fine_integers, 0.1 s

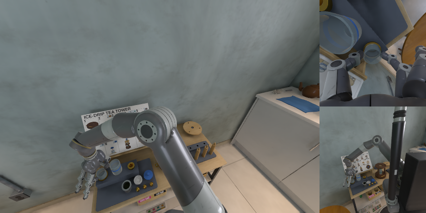R 300 550 105, -3 1 -100, -94 33 3, 46, tips 0 -36 176, 30 117 163, 0 33 178, -30 118 163. Base. Camera 27 167 810, 81 9 -58, 12 -99 0
29990,54964,10514,18092,-25497,-356,4624,0,-3644,17559,3034,11669,16319,0,3310,17788,-3034,11790,16289,0,0,0

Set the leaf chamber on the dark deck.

30005,54946,12774,18093,-25505,-366,3133,0,-2291,17297,3034,10875,16867,0,1406,17319,-3034,10965,16904,-14,0,6
